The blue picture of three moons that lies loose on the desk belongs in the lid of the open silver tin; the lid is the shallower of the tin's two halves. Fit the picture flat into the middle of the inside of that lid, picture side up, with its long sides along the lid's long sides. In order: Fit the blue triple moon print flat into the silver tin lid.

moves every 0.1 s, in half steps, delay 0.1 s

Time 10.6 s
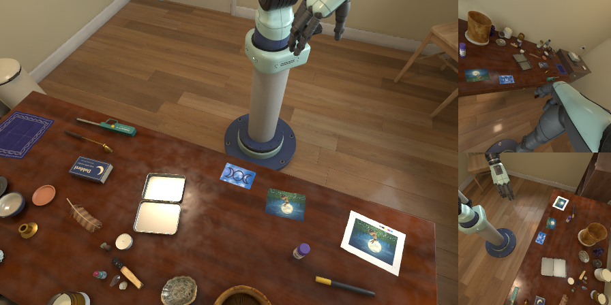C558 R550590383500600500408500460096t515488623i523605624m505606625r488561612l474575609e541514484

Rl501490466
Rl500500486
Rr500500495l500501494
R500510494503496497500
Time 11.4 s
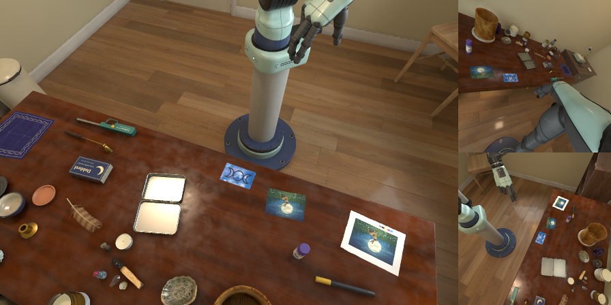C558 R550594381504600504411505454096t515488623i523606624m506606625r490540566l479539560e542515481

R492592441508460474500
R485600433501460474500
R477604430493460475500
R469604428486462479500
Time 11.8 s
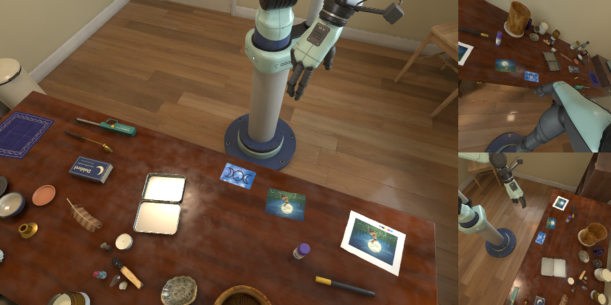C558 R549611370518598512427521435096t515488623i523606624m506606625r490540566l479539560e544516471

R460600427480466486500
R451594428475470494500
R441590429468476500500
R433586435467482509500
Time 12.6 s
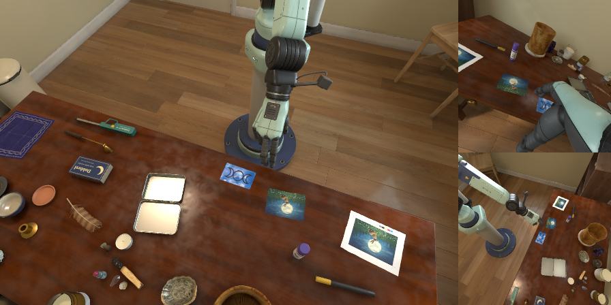C558 R528645344516598490454498411096t515488623i523606624m506606625r490540566l479539560e541526440

R418548472477502538500e624582418
R435532478482502534500
R450522486486502526500
R470512492491502518500
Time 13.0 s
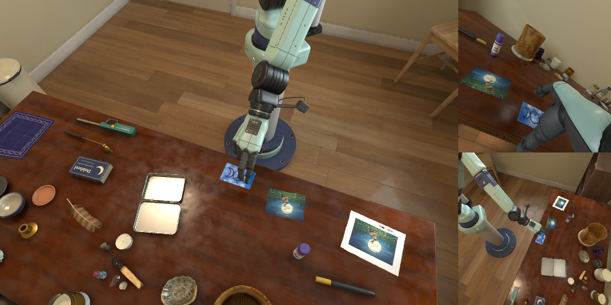C558 R512655338495597476458476413096t515488623i523606624m506606625r490540566l479539560e561539425

hold
hold
hold
hold
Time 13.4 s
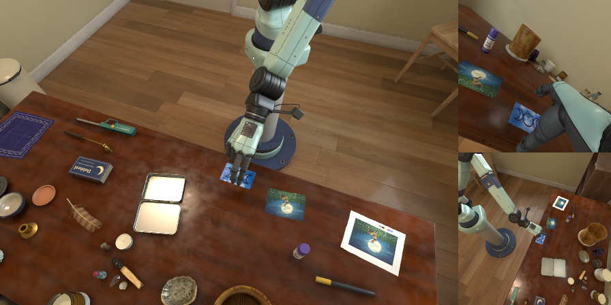C558 R508657337487595472459469414096t515488623i523606624m506606625r490540566l479539560e568545421

R495524504
R489546506
R489558506
R491550503500502500500
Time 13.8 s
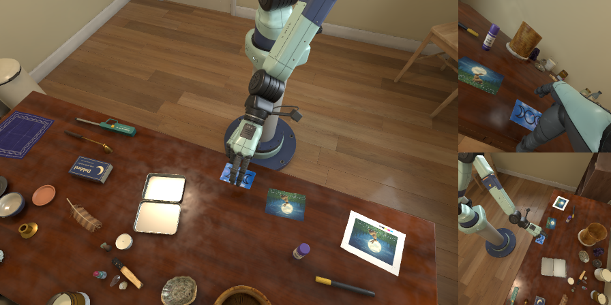C558 R508661337487595472459469414096t515488623i523606624m506606625r490540566l479539560e568548419

R496540501
R498530501
R500520500
R500514500
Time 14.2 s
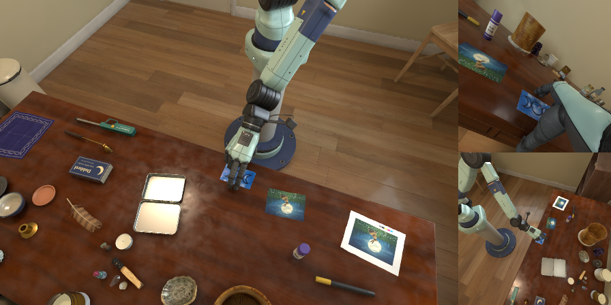C558 R506668338487595472458469414096t515488623i523606624m506606625r490540566l479539560e569554414

hold
Ri501500500m500497501
R501510502
Rm500496502
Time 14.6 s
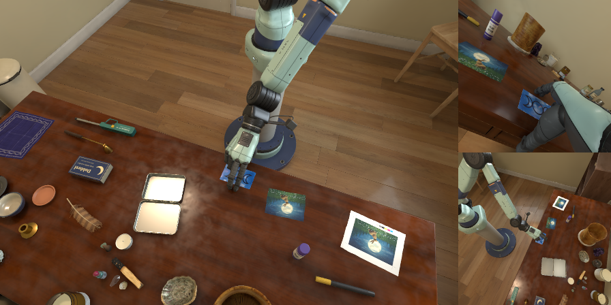C558 R506669337486595471459467415096t515488623i523606624m506609624r490540566l479539560e570555413

Rm500495502
R501508502m500494502
R504508511i500498501
R510506522m500493502
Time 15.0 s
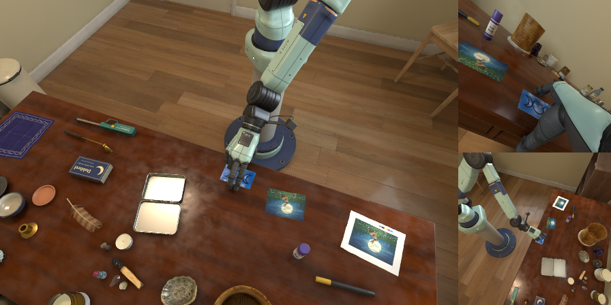C558 R506669338486594470459467415096t515488623i524607624m506610625r490540566l479539560e570556413

R512506530m500491502
R514506533i500497501m500490502
R512506534i500497501m500489502e512494511
R513506536
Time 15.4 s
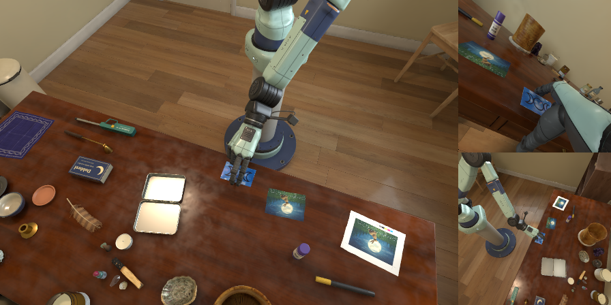C558 R508669342486595471459468415096t515488623i524607624m506610625r490540566l479539560e572554415

R512506534i500497501m500488502
R514506533
R512508528m500488502
R510506522m500488502
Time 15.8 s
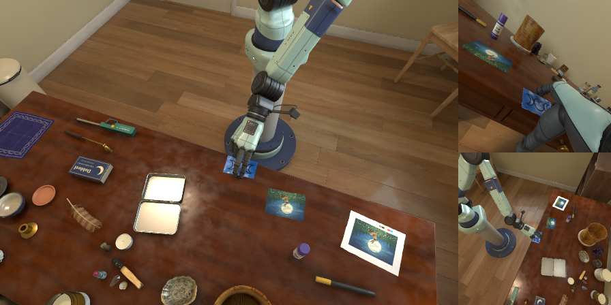C558 R510669348486595471459467415096t515488623i524606624m507609625r490540566l479539560e575553417

R505496513m500487502
R502484506
R498486501m499489501
Ri500501500
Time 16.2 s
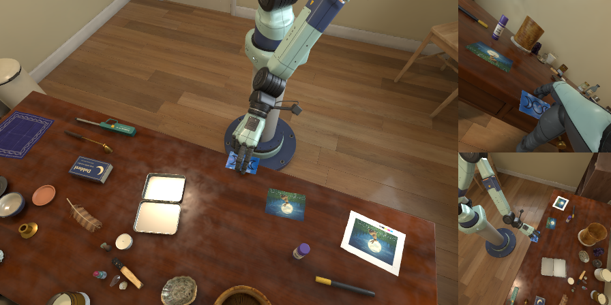C558 R511667350486595472459468415096t515488623i524604625m507599627r490540566l479539560e575551419

R499498498m500506499
Ri500501500m500509499
Ri500501500m500509499
R500498500498500501500t500505501i500495501m500495499
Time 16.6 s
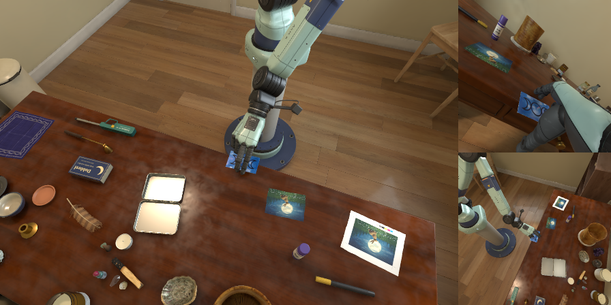C558 R511667350487595472458469414096t515488623i524605625m506603626r490540566l479539560e574550420

R497498497492496503500t500511502i500488501m500489500
R492498494485494505500t500515501i500489500m500488500
R490502497480492509500t500512500i500493499m500488500
R494502502478492510500t500510500i500492499m500488500
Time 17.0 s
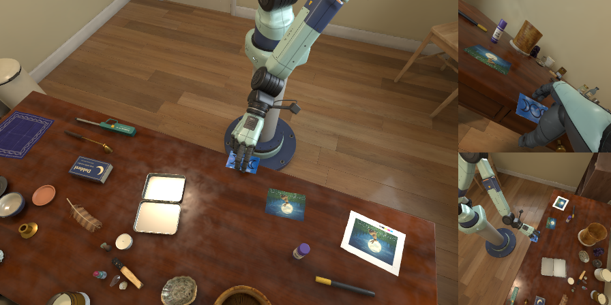C558 R510666349485593466461463416076t515501625i524592626m506593625r490540566l479539560e575551418

R498504507477492508500t500511500i500489500m500488500
R498504507479494507500t500512500i500489500m500488500e522546478
R498504505481494507500t500510500i500488500m500488500
R499504504481494507500t500509500i500488500m500488500
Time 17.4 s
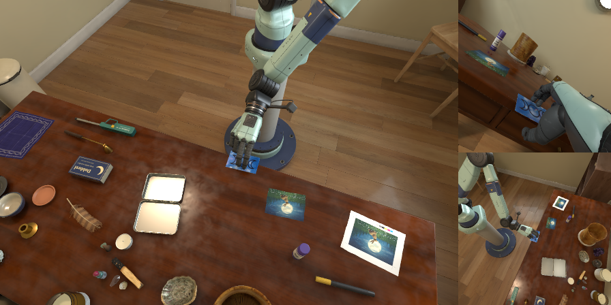C558 R510667349482586453468450420049t515515625i524580626m506577625r490540566l479539560e578559414

R497502503481494507500t500509500i500489500m500495500
R499502503483494506500t500505500i500494500m500499500
R499502503485494505500t500504500i500497500
R499502503485494505500t500502499m500498499
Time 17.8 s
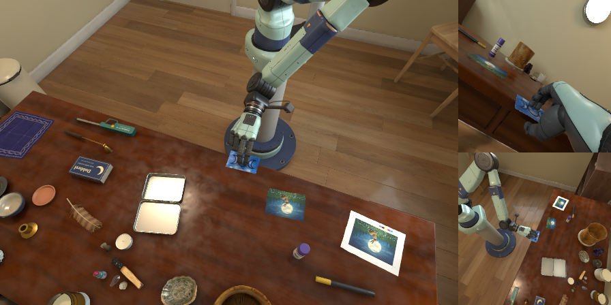C558 R509667349481580443473440425031t515523625i524568626m506570626r490540566l479539560e580567411

R499502503487496507500t500506498i500496499m500495498r500501498l500500498
R498500501489496506500t500503500i500498500m500498500r500501500l500500499
R498498501491496503500t500505499i499497499m500498500r500500499l500500499
R497500499492496503500t501509498i499497499m500497499r500500497l501501497
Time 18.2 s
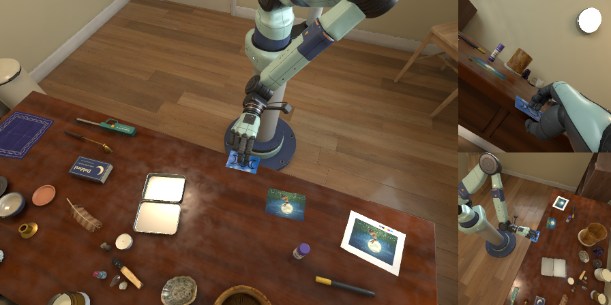C558 R509667350480574436478433429023t515528624i524565625m506567625r490540565l478539559e581572408

R497500499492498503500t500498500i500502500m500501500r500500501l501500501
Rm500502501l500500502
R499498498t499494502l500500502
R501498496
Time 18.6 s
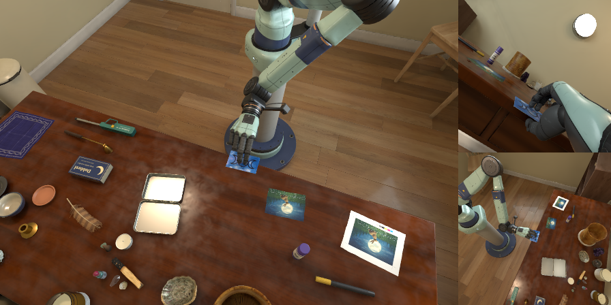C558 R508666349480571433479430432024t515528624i523566625m506567625r490540566l479539559e580575406

Re504506501
R499498496
hold
R499498496
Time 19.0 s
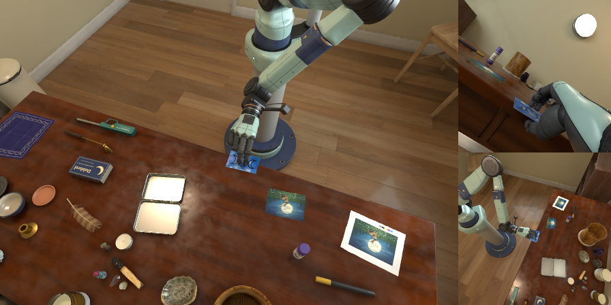C558 R508666349480571433479430432026t515527625i524567625m506568625r490540566l479539559e581575406

R499500498498500501500
hold
hold
hold
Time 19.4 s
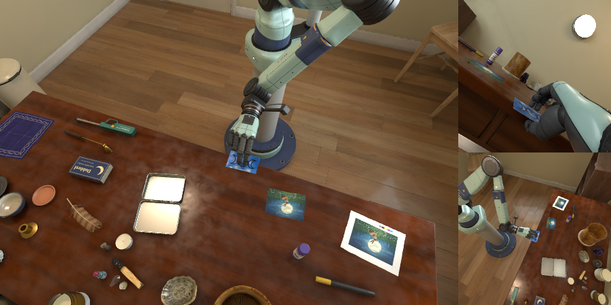C558 R508666348479570432480429433026t515527625i524567625m506568625r490540566l479539559e581576406

R500492500t500507500i500496500m500495500
R500482500
R499474498t500502500i500496500m500495500
R498470494t500500499i500496500m500495500e503476514
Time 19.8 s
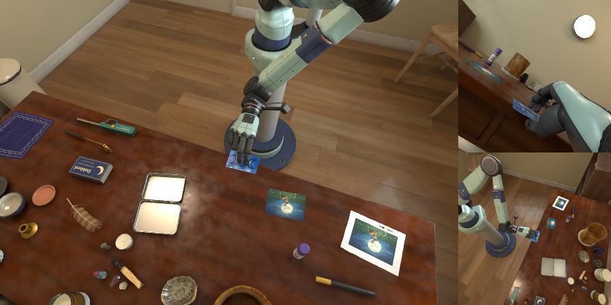C558 R508665348479571432480429432020t515529625i524564625m506564625r490540566l479539559e581574407

R497472492i500496500m500495500e502478512
R497476492i500496500m500495500e501480510
R498486494i500496500m500495500e500488506
Ri500496500m500495500
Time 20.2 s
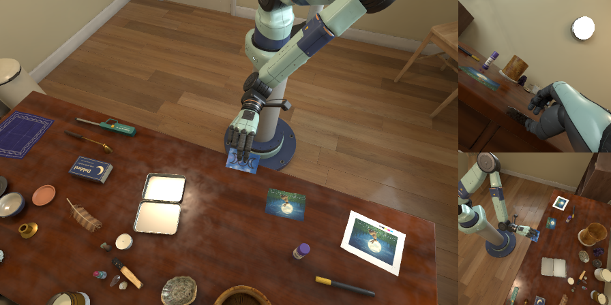C558 R508659347479571432480429432015t515529624i524559625m506557626r490540566l479539559e581570409

Ri500495500m500494500
Ri500495500
R500500500i500495500
Rt500504500i500499500m500498499r500500499
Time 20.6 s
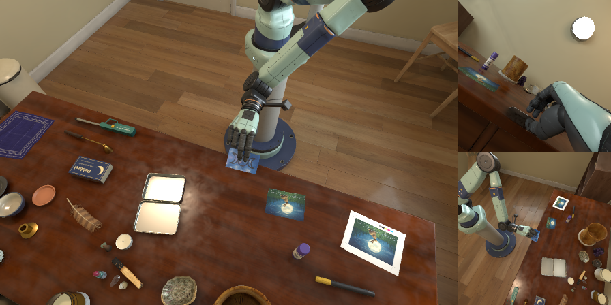C558 R508659347479571432480429432008t515529624i524553626m506551626r490540566l479539559e581569409

Rt501509498i499498498m500496498r500500497l500500498
Rt500506500i500499500m501500500r499500500l500499500
Rt500504501m500501501r500500501l500500501
Rt499502501m500502501
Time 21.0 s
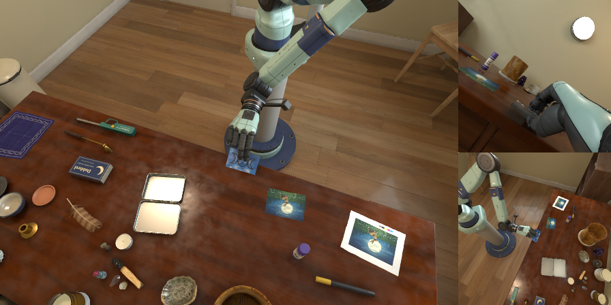C558 R508659347479570432480429433000t515535624i524551625m507549625r490540565l479539559e581569409

Rt500505500
Rt500506500
Rt500503499i500498499m500498499
Rt500505498i499496499m499495498r500500499l500500499
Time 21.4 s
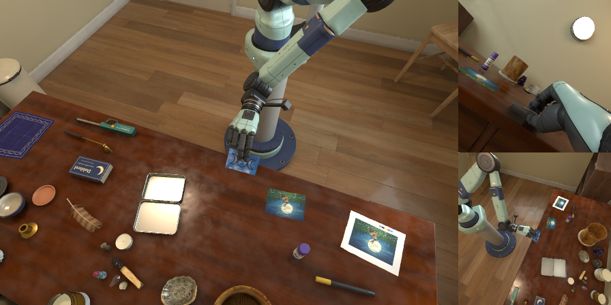C558 R508659347479570432480429433000t515538625i524551626m506551626r490540566l479539560e581569409

Rt501509496i498493497m499493496r500500497l501500497
Rt501511496
Rt501512496r500500497l501501497
R500496500i499495498m500495498r500500497
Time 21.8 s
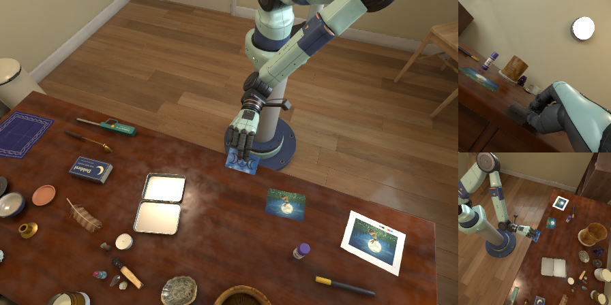C558 R508659347479570432480429433000t515538624i524549625m506549625r490540563l479539557e581569409

R499484496l500500498
R495470491r500500497l500500498
R476456481500498500500
R456450471500494500500r500500497l500501498e464470500
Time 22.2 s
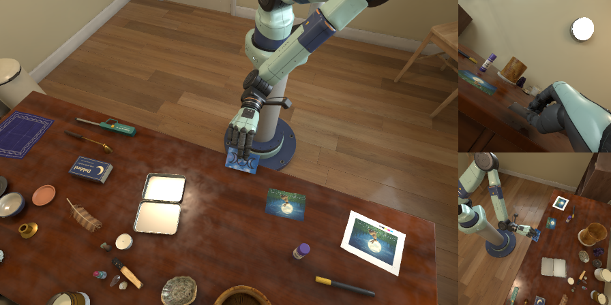C558 R508656346479570432480429433000t515539624i524550625m507549625r490540561l479540555e581567411

R438460462500492500500e451484487
R432476458500492500500r499501498l500501498e445500477
R428486453500492500500e441512470
R425490448500492500500e436518467
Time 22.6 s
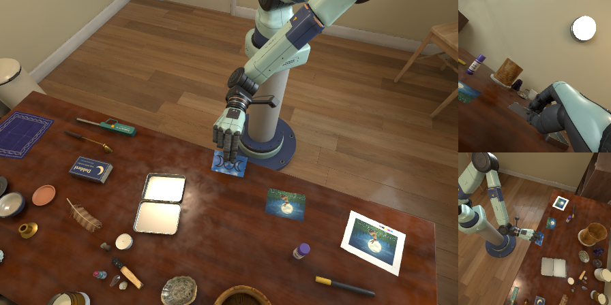C558 R496649339483571431483429431000t515539624i524550625m507549625r490541557l478541552e572564409

R421492445500492500500m499494497r500501499l500501499e434522468
R421494443500492500500e430524469
R421494443500492500500e429528472
R420494441500492500500r500502499e427530473
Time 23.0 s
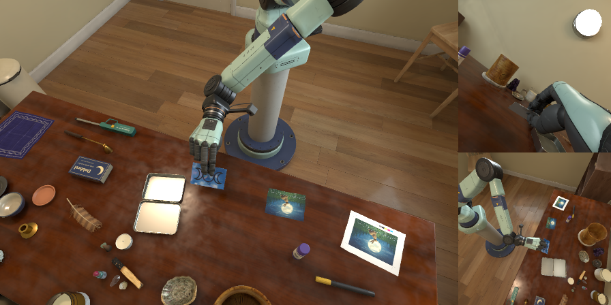C558 R482647328486571431487429430000t515539624i524550625m506549625r490542556l478542551e560567403

R421494443500492500500e428534476
R421496443500492500500e427534479
R423496444500492500500e428536483
R426498445498494501500e429538485
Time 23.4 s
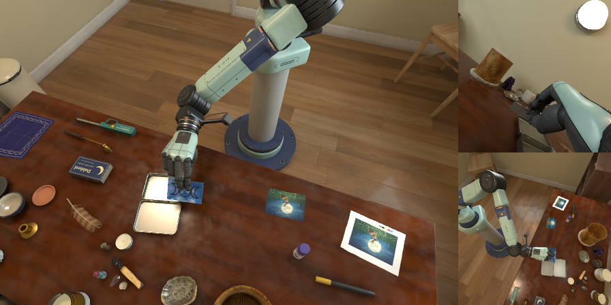C558 R467646317490571430490430430000t515539624i524550625m506549625r490543556l478542551e546573398

R433498449498494501500e433536490
R437500452e436536493
R443504459500496500500e440538493
R449508465e447536495
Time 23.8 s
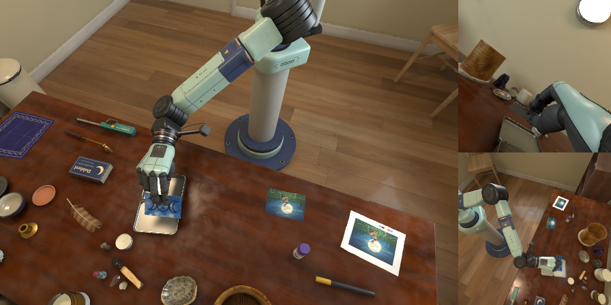C558 R454646307493571430493429430000t515539624i524550625m506549625r490543556l478542551e533580395

R467508478500498500500e465526497
hold
hold
hold
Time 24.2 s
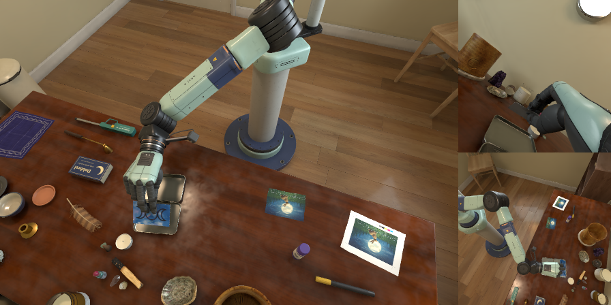C558 R449647304494571430494429429000t515539624i524550625m506549625r490543556l478542551e526585395

hold
R502522506
R503544509500498500500
R503550509
R501538504
R501524502
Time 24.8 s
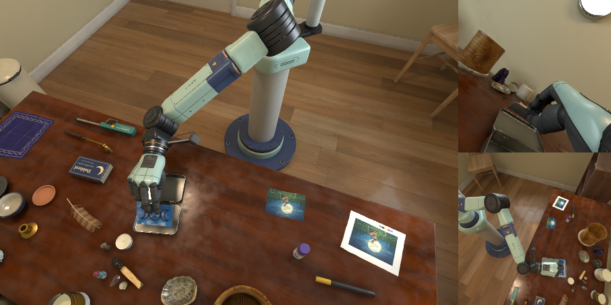C558 R449653305495571430494429429000t515539624i524550625m506549625r490543556l478542551e525588394

R498514501
hold
hold
hold
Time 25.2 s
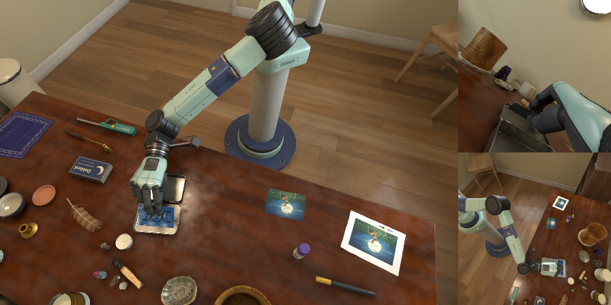C558 R449657305495571430494429429000t515539624i524550625m506549625r490543556l478542551e524590394

Rt500499500i500502500m500503500l501500500
Rt500498500m501503500
Ri500503501
Rt500499501m501503500
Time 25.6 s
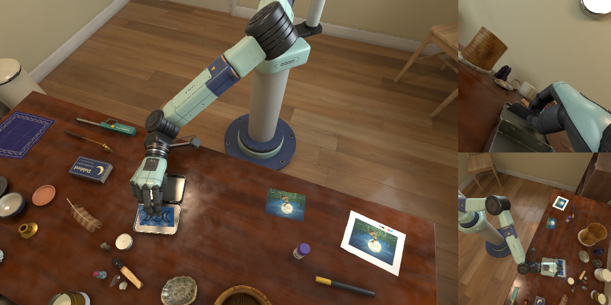C558 R449657305495571430494429429000t515537624i524551625m506552625r490543556l478542551e524590394

Rt500501500i500502500
Ri500503500m499503500
Rm499503500
hold
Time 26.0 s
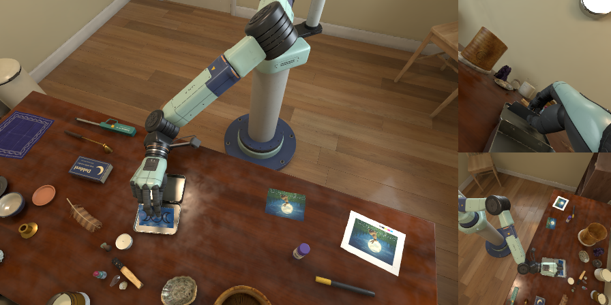C558 R449657305495571430494429429002t515538624i524555626m507555625r490544556l479542551e524590394

Ri499503500m499503500
Rm499503500
Ri499503500
Ri499503500m499503500
hold
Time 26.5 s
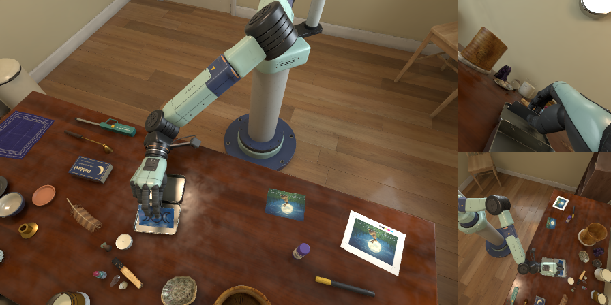C558 R449657305495571430494429429006t515538624i523559626m505560625r490544556l479542551e524590394

Ri499503500m499503500
R501502504m499503500
R501504510i499503500
R502504512m500503500
R502504512i499503500m500503500
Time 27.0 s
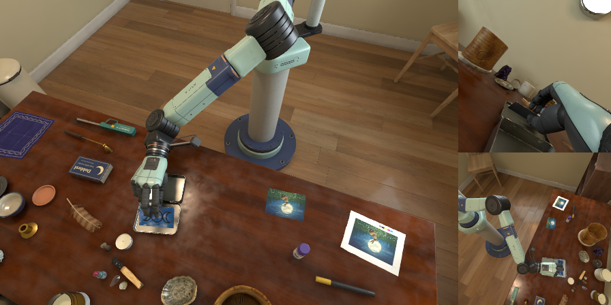C558 R449657306495571430494429429010t515538624i522563626m504564625r490544556l479542551e524590394

R501504515m500503500
R501502515i500502500m500502500e506502498
R501500515i500502500
R503498514i500502500
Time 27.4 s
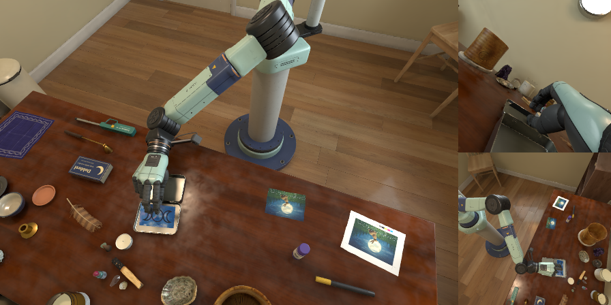C558 R449658308494571430494429429013t515538624i521565626m504567625r490544556l479542551e525590394

R502494516
R502488516
R502474518
R502460523
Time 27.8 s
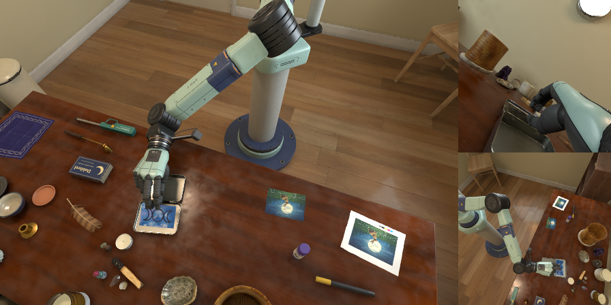C558 R450656312494571430494429429014t515538624i521567626m504567625r490544556l479542551e526588394

R503442527e516458509
R502430531e519450512
R503424533e520446514
R502428531e517446517
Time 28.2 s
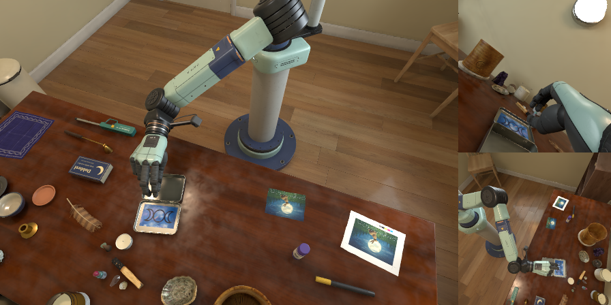C558 R450645317494571430494429429014t515538624i521567626m504567625r490544556l479542551e529581396

R502442525e514458514
R502458518
R501476510
hold
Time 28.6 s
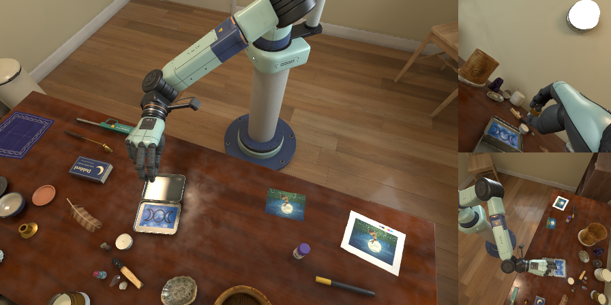C558 R451635321494571430494429429014t515538624i521567626m504567625r490544556l479542551e531572399

hold
hold
hold
hold
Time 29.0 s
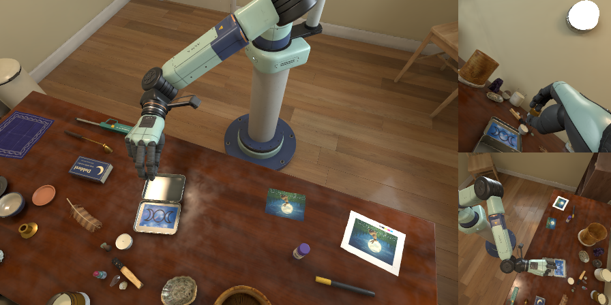C558 R451634322495571430494429429014t515538624i521567626m504567625r490544556l479542551e532571399

hold
hold
hold
hold
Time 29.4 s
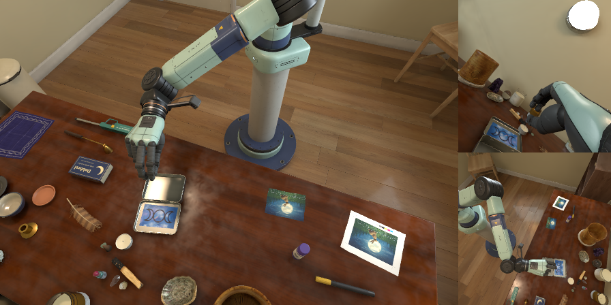C558 R451634322495571430494429429014t515538624i521567626m504567625r490544556l479542551e532571399

done
